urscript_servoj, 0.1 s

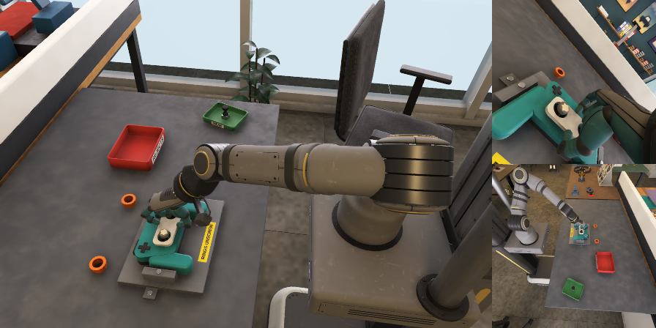R joints 94 -47 95 127 86 33 -50, 473 86 929, 0 0 -100, 100 -2 0, 22, tips 13 16 90, 13 64 92, 5 38 53. Torso joints 546. Base. Camera 263 524 1560, 8 -71 -70, -99 -13 1
servoj([1.6339, -0.8158, 1.6663, 2.2114, 1.5068, 0.5690, -0.8788])
rq_move(185)
set_thumb([0.013, 0.016, 0.090])
set_index([0.013, 0.064, 0.092])
set_middle([0.005, 0.038, 0.053])
set_torso([0.546])
set_base([0.000, 0.000, 0.0000])

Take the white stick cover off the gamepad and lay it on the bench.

servoj([1.5979, -0.8120, 1.6014, 2.1999, 1.4321, 0.6055, -0.8223])
rq_move(231)
set_thumb([0.014, 0.019, 0.089])
set_index([0.014, 0.059, 0.091])
